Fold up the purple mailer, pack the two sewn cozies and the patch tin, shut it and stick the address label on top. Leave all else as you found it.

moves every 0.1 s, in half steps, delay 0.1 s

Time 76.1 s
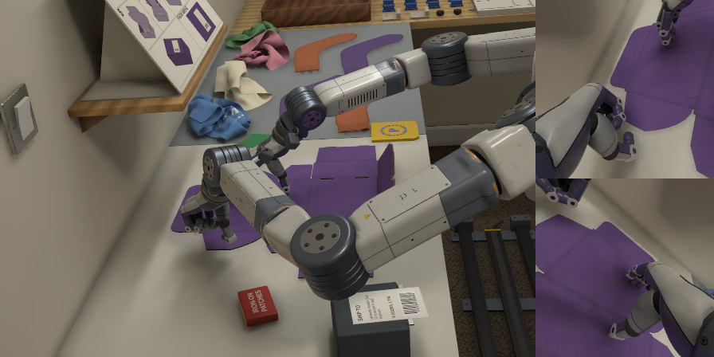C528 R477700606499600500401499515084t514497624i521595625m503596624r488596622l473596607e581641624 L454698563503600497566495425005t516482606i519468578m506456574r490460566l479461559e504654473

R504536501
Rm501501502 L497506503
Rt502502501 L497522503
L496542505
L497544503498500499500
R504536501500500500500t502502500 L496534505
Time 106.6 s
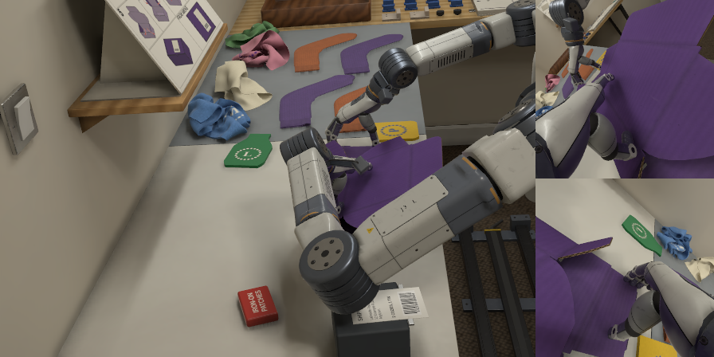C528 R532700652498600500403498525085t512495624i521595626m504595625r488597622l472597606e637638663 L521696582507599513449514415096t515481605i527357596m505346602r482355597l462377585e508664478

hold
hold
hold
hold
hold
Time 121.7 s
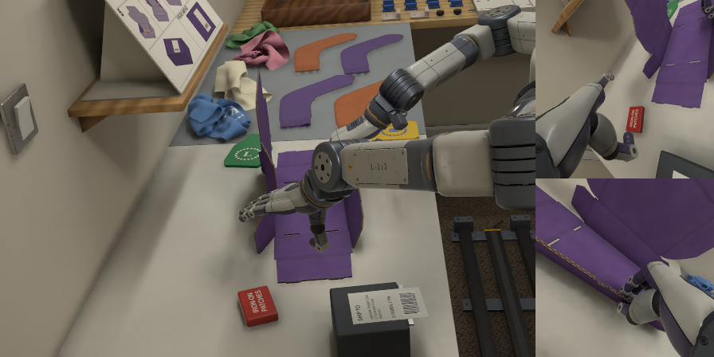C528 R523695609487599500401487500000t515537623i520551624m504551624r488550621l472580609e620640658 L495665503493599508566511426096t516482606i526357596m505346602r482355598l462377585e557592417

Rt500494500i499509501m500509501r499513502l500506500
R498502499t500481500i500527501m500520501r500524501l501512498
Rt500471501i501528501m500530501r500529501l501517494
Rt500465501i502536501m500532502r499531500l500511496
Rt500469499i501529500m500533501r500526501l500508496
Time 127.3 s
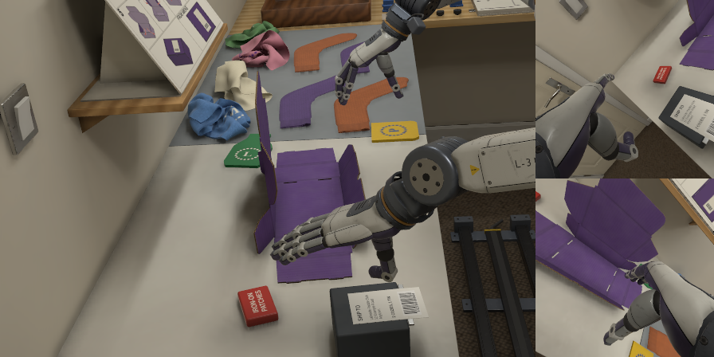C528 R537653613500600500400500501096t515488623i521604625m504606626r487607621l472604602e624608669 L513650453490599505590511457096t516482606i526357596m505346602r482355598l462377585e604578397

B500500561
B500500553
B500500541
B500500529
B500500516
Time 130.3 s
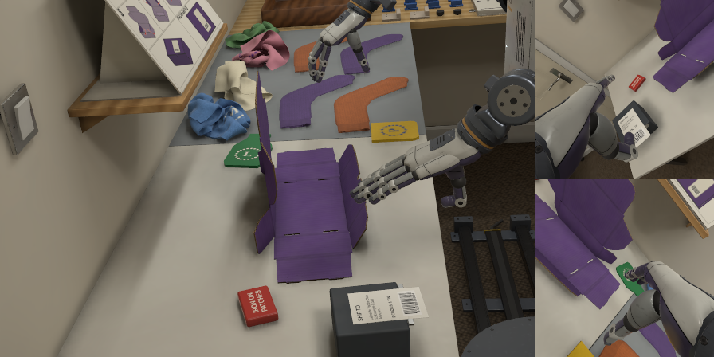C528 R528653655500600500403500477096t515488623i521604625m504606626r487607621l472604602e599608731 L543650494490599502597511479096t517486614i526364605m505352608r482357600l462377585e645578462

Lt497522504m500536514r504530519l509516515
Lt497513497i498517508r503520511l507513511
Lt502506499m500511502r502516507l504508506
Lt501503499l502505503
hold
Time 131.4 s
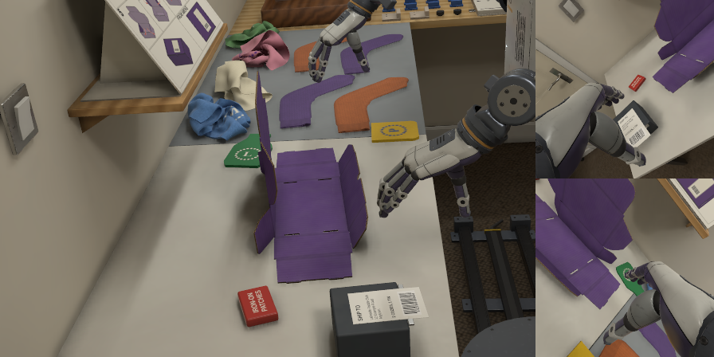C528 R528653656500600500403500477096t524492624i521606624m504608625r487607621l472604602e599608731 L543650495490599502597511479096t515512623i521394624m504394626r488393622l472398604e645578462

Rt554581469i505536475m500533487r497527486l495507495
Rt518589453i505528477m500537480r496528484l491513489
Rt488568460m500522487r496523483l490516486
Rt479538476m500512491r498512489l493512489
Rt491512491i499500500m500502498l497506494
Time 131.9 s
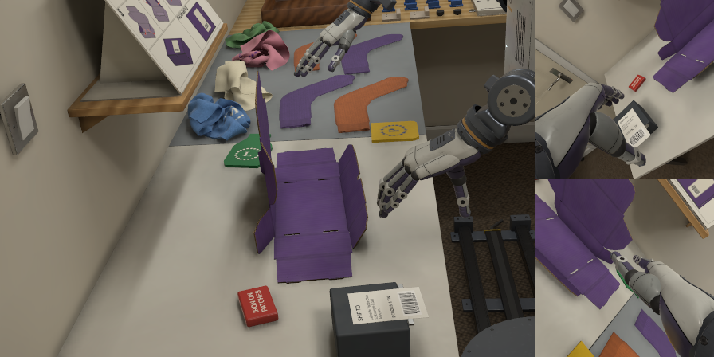C528 R528653656500600500403500477030t564599576i526640601m504649607r483641602l462619591e599608731 L543650495490599502597511479096t515512623i521394624m504394626r488393622l472398604e645578462

Rt496495505i494480516m500480512r500493505l499501499
Rt493479513i490448527m500432517r502451521l502478513
Rt481466513i492422521m501402486r505409501l510439511
Rt470456503i497431508m502419459r507410463l515422482
Rt471462494i500460498m502459456r506446451l513443460
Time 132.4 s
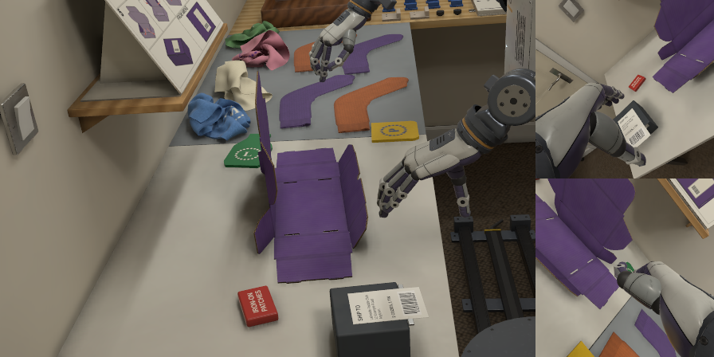C528 R528653656500600500403500477000t548577588i516578629m505565613r485572615l468579605e599608731 L543650495490599502597511479096t515512623i521394624m504394626r488393622l472398603e645578462

Rr503485466l508478462
Rt489489495i500496499m501498493l504497483
Rt494497497i500497499m500500495r500500494l501500494
Rt497499498r500500495l501500496
Ri500498499
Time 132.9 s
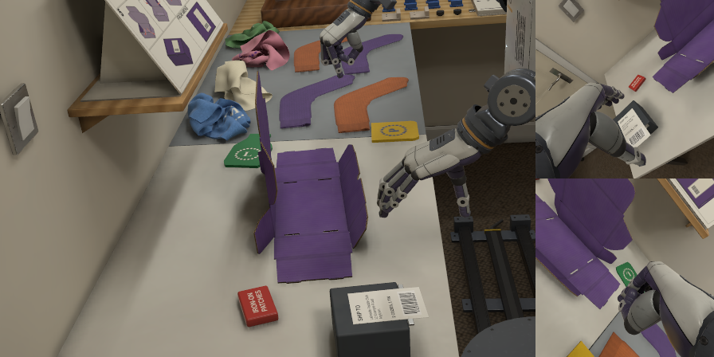C528 R528653656500600500403500477000t522545582i517550625m506544576r490540569l477538562e599608731 L543650495490599502597511479096t515512623i521394624m504394626r488393622l472398603e645578462

Rt499499499i500499500
Ri500499500
Ri500499500
hold
hold
hold
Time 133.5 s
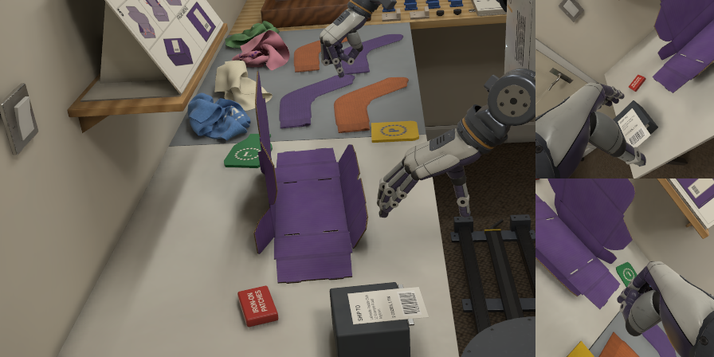C528 R528653656500600500403500477000t521544581i517548624m506544575r490540566l478539559e599608731 L543650495490599502597511479096t515512623i521394624m504394626r488393622l472397603e645578462

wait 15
R491518484497496507500 L486510525500498496500
R482538468494494517500 L472522551498496489500
R475560454490490526500 L460534577497496484500
R472568451487486536500 L454538587497494484500
R483568453483484539500 L457536591497494484500
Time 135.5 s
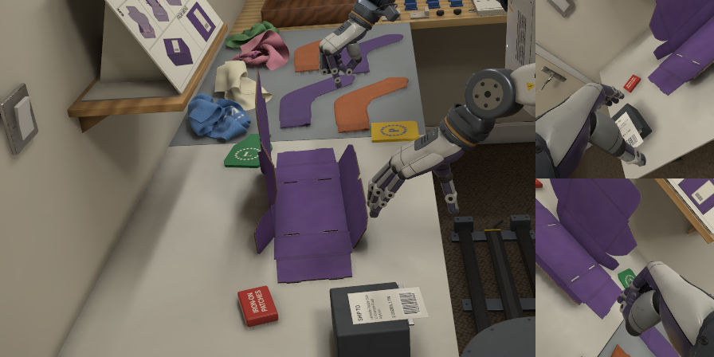C528 R524661649487599495405486473000t521544581i517548624m506544574r490540566l478539559e597613730 L538655505498600501598503481096t515512623i521394624m504394626r488393622l472397603e627591454

R504556461483482540500 L465532587499494487500
R520548469482482542500e542550507 L472532581499494487500e375662515
R531548469484484541500e545556504 L475534584497494486500e372640533
R545554459486484537500 L473534595497494484500
R553556443485486533500 L471538605496496483500
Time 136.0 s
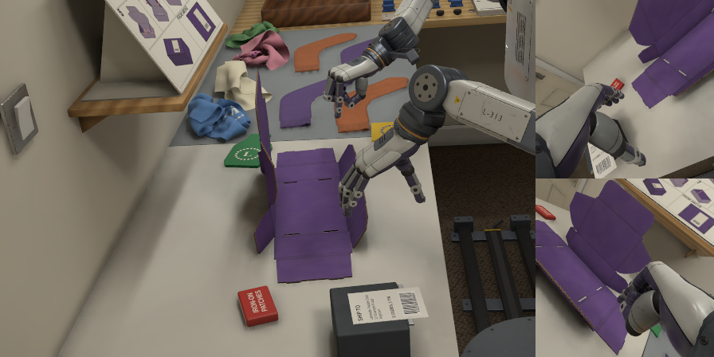C528 R525673640460589480418455465000t521544581i517548624m506544574r490540566l478539559e603623730 L531662524508600500599492487096t515512623i521394624m504394626r488393622l472397603e602622455

R559560428487488529500 L472542613496494482500
R559560417491490524500 L473546622496494482500
R552554424494492517500 L476546632498494482500
R538542438496496511500 L477546635497494484500
R523526462498498506500 L479544635497494484500
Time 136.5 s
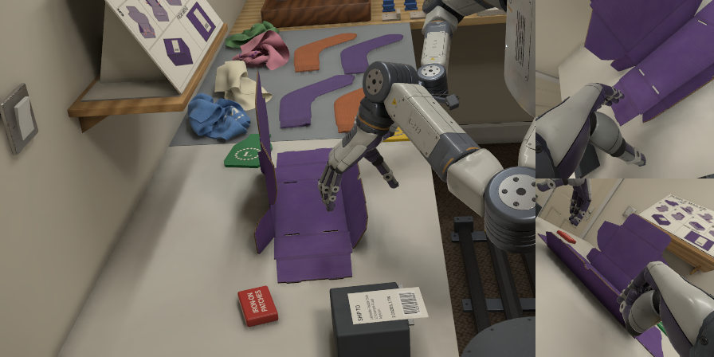C528 R538687623444576467434435463000t521544581i517548624m506544574r490540566l478539559e604643725 L524672552524597499597476492096t515512623i521394624m504394626r488393622l472397603e570645479

L480544633497496484500e429530625
L482536615498496489500e446518608
L487528591499496491500e464512585
L495516554
L498508523
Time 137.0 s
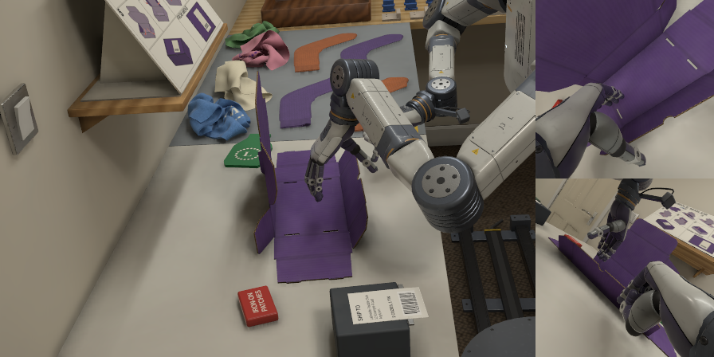C528 R541690618442574466436433463000t521544581i517548624m506544574r490540566l478539559e604649722 L520682584536593498593464497096t515512623i521394624m504394626r488393622l472397603e553653509

hold
hold
hold
hold
hold
hold
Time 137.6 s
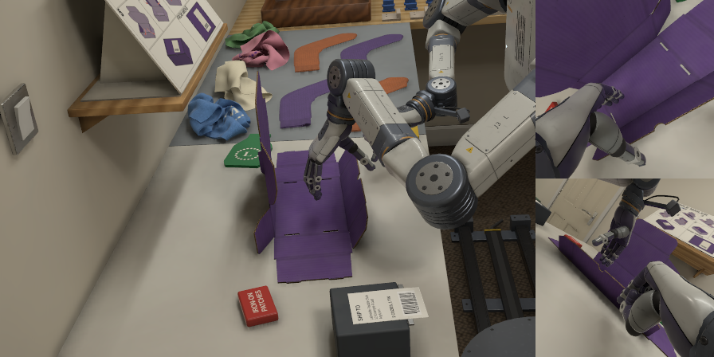C528 R541690618442574466436433463000t521544581i517548624m506544574r490540566l478539559e604649722 L520683585536593499593464497096t515512623i521394624m504394626r488393622l472397603e553653510

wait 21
L497522501
L494546500
L492556499
L487546500
L491536501
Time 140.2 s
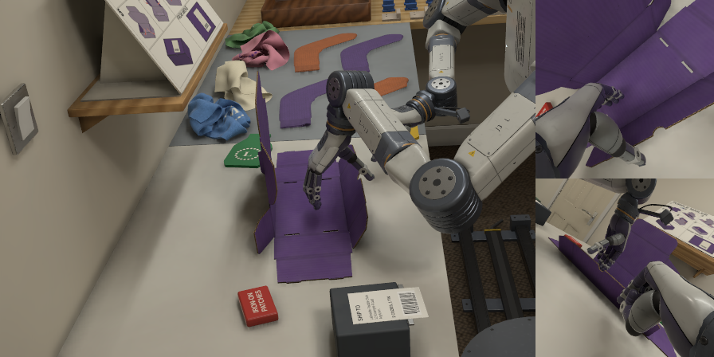C528 R541690618442574466436433463000t521544581i517548624m506544574r490540566l478539559e604649722 L518691585536593499593464497096t515512623i521394624m504394626r488393622l472397603e555656509

R498500499 L496532500
R485500501 L498530499
R470500501 L500532500
R459502502 L503532499t501494502m500497500
R457502501 Lt501492503m501496500
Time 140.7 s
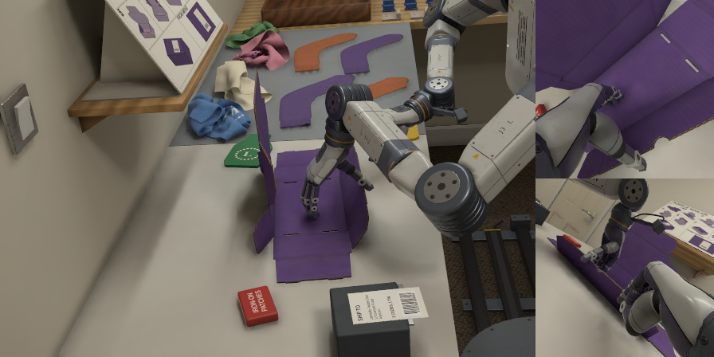C528 R539690618442574466436433463000t521544581i517548624m506544574r490540566l478539559e602649721 L517695585534594499594466497096t515518621i521394624m503397625r488393622l472397603e556658509

R457498501 L501526498499500491500t501489504m501495501
R456494503 L499526497498500489500t501487504
R456488503i500502501 L501524498499500487500t501485505m501493501
R458488503 L501524498499500487500t501485505
R454488502 L501524498500500487500t501487504m502492501
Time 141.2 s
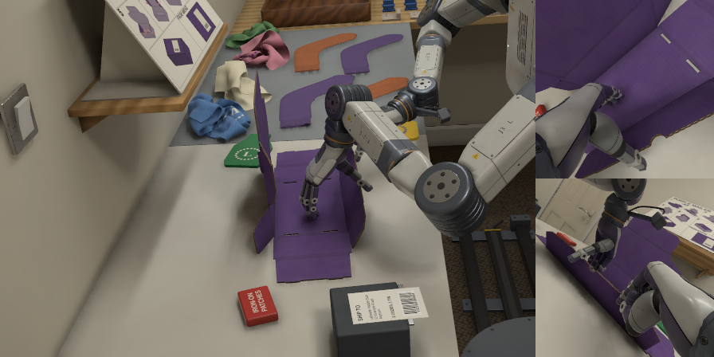C528 R529688618442574466436433463000t521544580i518544623m506544574r490540566l478539559e598648720 L517695585535594499594465497096t515514622i521394624m503397624r488393622l472397603e556657510

R459492502i499504501 L503524499500500487500m502491501
R472496500i499504501 Lt501495501m502489501
R485498501 Lt500505498m502487500
Lt499508497m502486500
Lt499509498m502485500
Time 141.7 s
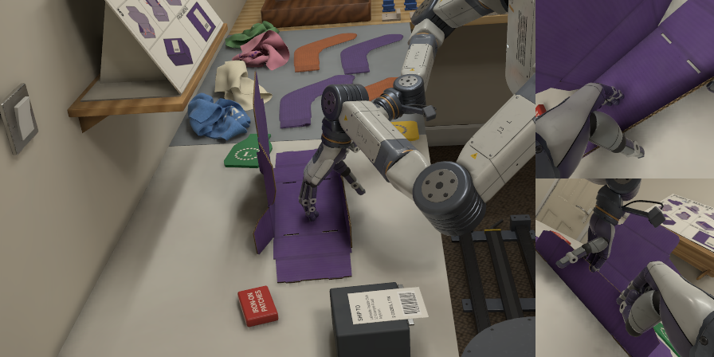C528 R522686618442574466436433463000t521544580i518545623m506544574r490540566l478539559e595648719 L516695585536593499593464498094t516505625i521394624m504399625r488393622l472397603e556657511

R496502500 Lm502484500
Ri499506502 L505526498500502487500m502483499
Lm502482498
Ri499506502 Lm502482498
Ri499507502 Lm502481497
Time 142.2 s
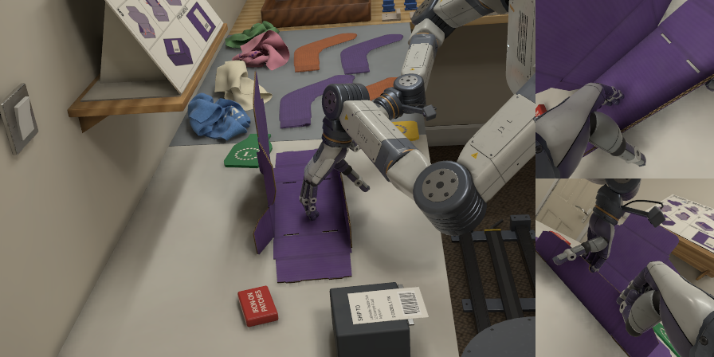C528 R523686618442574466436433463000t521544580i517546624m506544574r490540566l478539559e595648719 L516695585536593499593464498096t515512623i521394624m504398626r488393622l472397603e556657510

Lm502480497
Ri499506502
Lm503479496
Lm503478496
hold
Lm503478495
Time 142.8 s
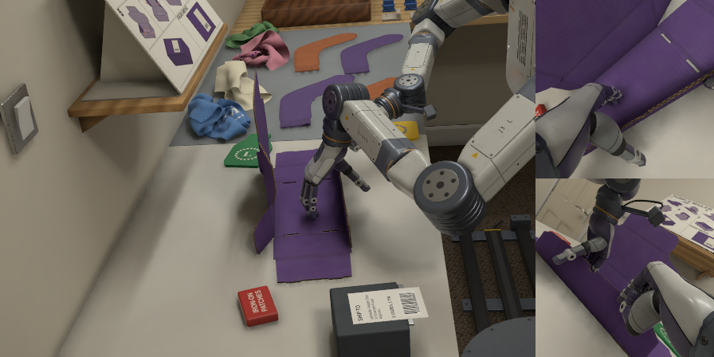C528 R523686618442574466436433463000t521544580i517549625m506544574r490540566l478539559e595648719 L517695585536593499593464498096t515512623i521394624m504397626r488393622l472397603e556657510

Lm502477495
Ri499504501
Lm502476494
Ri499503501
Lm502476494
Lm502476494
Lm502476494
hold
Ri499502501 Lm502475494
hold
hold
Ri499503501
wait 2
Ri499501500
hold
Ri500501500
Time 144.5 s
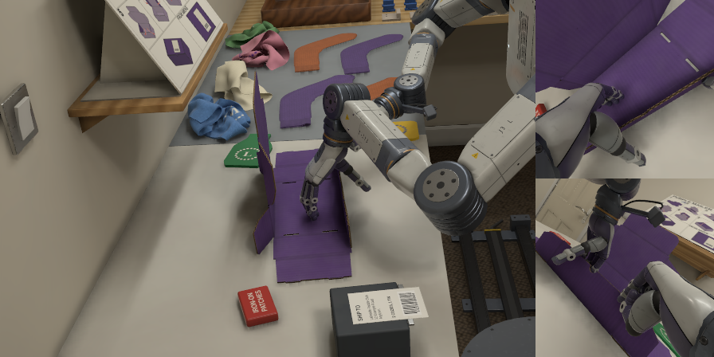C528 R523686618442574466436433463000t521544580i517549625m506544574r490540566l478539559e595648719 L517695585536593499593464498096t515512623i521394624m504396625r488393622l472397603e556657510

Ri500501500 Lm502475493
Ri500500501 Lt502489501
Lt503479502
Lt504467503
Ri499502500 Lt504469500
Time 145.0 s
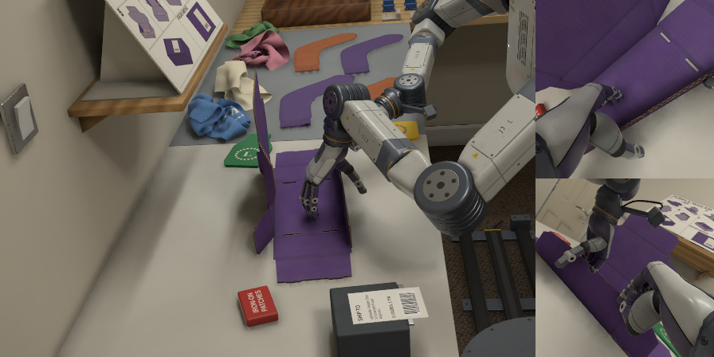C528 R523686618442574466436433463000t521544580i517547624m506544574r490540566l478539559e595648719 L517695585536593499593464498088t517498625i521394624m504395624r488393622l472397603e556657510

Ri499503501
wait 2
Ri499504501
Ri499504501
hold
Ri499505501
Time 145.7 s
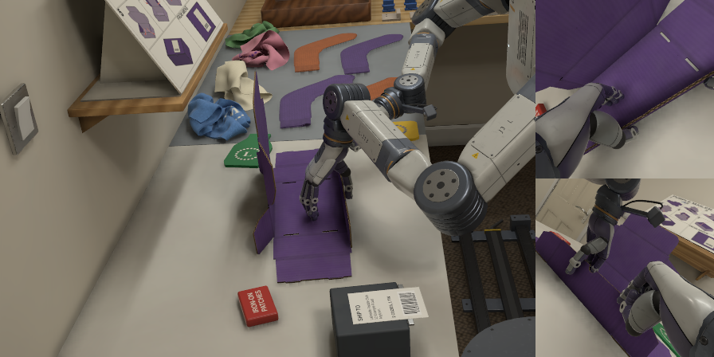C528 R523686618442574466436433463000t521544580i517546624m506544574r490540566l478539559e595648719 L517695585536593499593464498062t521472624i521394624m504395624r488393622l472397603e556657510

hold
Ri499506502
hold
R501498503
R519490507499500497500
R511476528498498495500i499504501
R480462559495498490500i500499500e520432537
R442464581496500488500i501497499 L498526499
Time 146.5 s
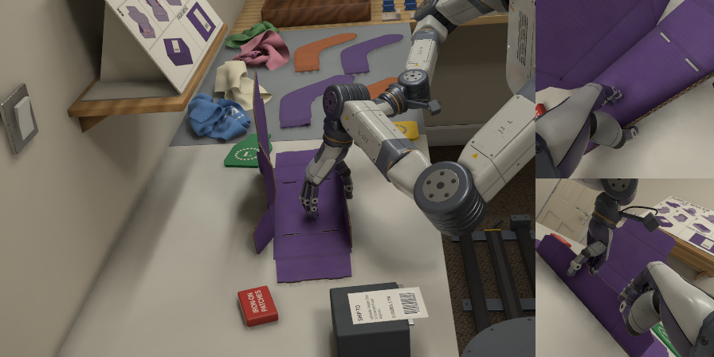C528 R525682622444575465435434463000t521544580i517552626m506544574r490540566l478539559e599641724 L517695585536593499593464498062t521472625i521394624m504395624r488393622l472397603e556657510

R419486589496500488500i501497499
R404510586495500490500
R392526577495500490500i500499500
R386536560497500490500
R381542543498500493500
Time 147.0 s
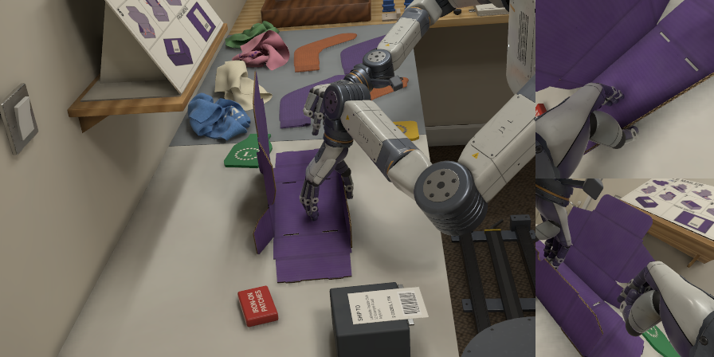C528 R505681642451578462429439465000t521544580i517548625m506544574r490540566l478539559e597635726 L517695585536593499593464498063t521472625i521394624m504395624r488393622l472397603e556657510

R379546527498500493500
R375548513498500493500
R386544502498500493500
R406538494
R436526493499502497500
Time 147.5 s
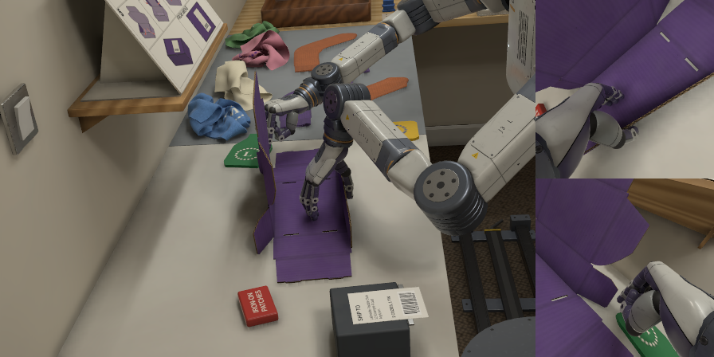C528 R477691646456580460426442465000t521544580i517548625m506544574r490540566l478539559e581643714 L517695585536593499593464498063t521472625i521394624m504395624r488393622l472397603e556657510

R467516496
hold
hold
hold
hold
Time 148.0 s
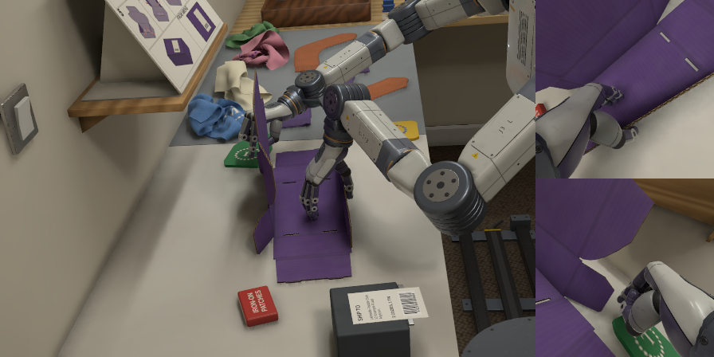C528 R472693645455580460426442466000t521544580i517548625m506544574r490540566l478539559e578645711 L517695585536593499593464498063t521472625i521394624m504395624r488393622l472397603e556657510

hold
R493508502
R489510500
R487512500
hold
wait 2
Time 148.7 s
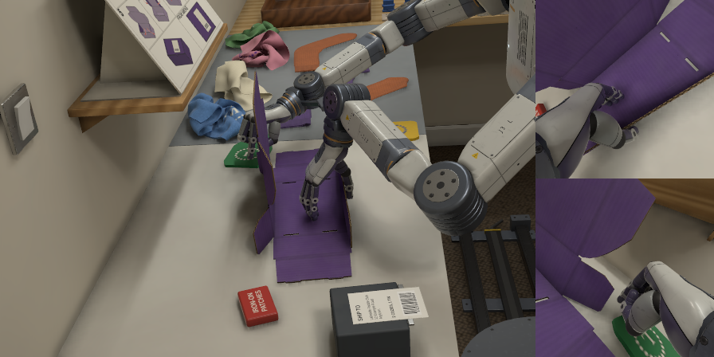C528 R471694645455580460426442466000t521544580i517548625m506544574r490540566l478539559e578646710 L517695585536593499593464498063t521472625i521394624m504395624r488393622l472397603e556657510

R492512471
R490520447
R506520455
R528516493
R554510516
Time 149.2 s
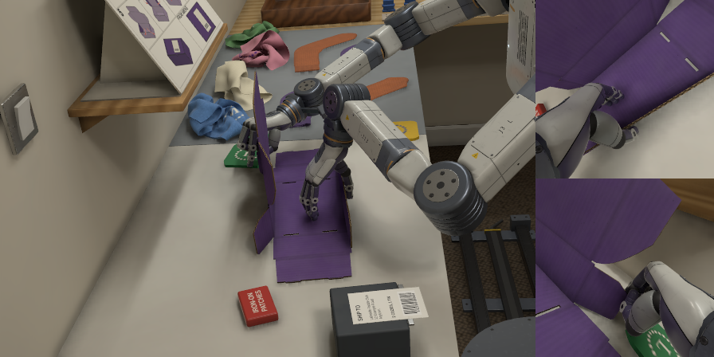C528 R472696638456580460426442466000t521544580i517548625m506544574r490540566l478539559e577647709 L517695585536593499593464497063t521473625i521394624m504395624r488393622l472397603e556657510

R566504518
R572502502e549488540
R570502484e537486531
R563502462e521488519
R550502446501500498500e504492506
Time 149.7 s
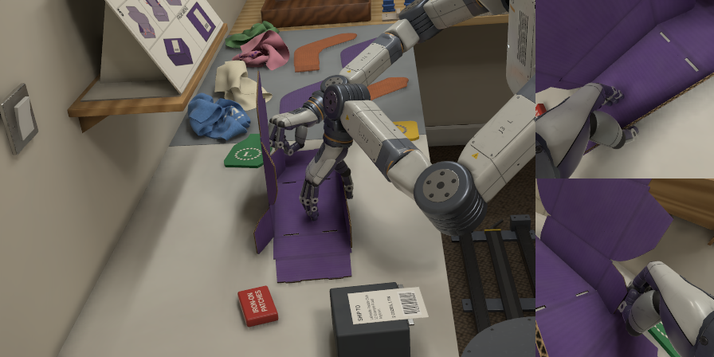C528 R488696639455580461426442466000t521544580i517548625m506544574r490540566l478539559e587646716 L517695585536593499593464498063t521472625i521394624m504395624r488393622l472397603e556658510

R532504431507498498500
R516508423515496499500
R496512419529490502500
R478516421541486509500
R461518428545484521500e414478440
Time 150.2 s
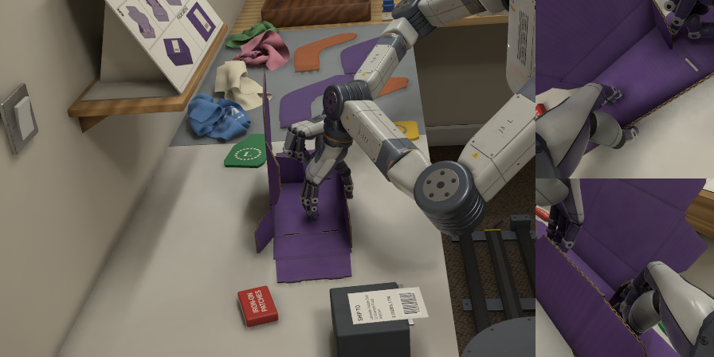C528 R497697621455584470428446456000t521544580i517548625m506544574r490540566l478539559e575641710 L517695585536593499593464498063t521472625i521394624m504395624r488393622l472397603e556657510

R456522441541486528500
R467516464526490523500
hold
hold
hold
